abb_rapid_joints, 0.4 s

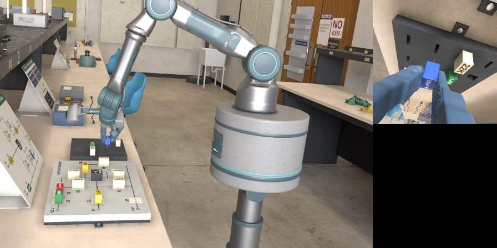R joints 4 60 101 101 -39 -28, 581 -191 95, 9 -62 -78, 99 13 1, 18. Torso joints 422. Base. Camera 498 1468 597, -14 -96 -24, -99 12 9
MoveAbsJ [4.0,60.4,101.4,100.9,-38.7,-28.4], vmax, fine, tool0;
g_MoveTo 18.5;
Set_torso [421.8];
Set_base [0.0,0.0,0.0];

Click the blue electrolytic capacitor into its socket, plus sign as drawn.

MoveAbsJ [0.3,53.2,117.7,67.4,-34.7,-12.8], vmax, fine, tool0;
g_MoveTo 0.0;
Set_base [0.0,0.2,0.0];
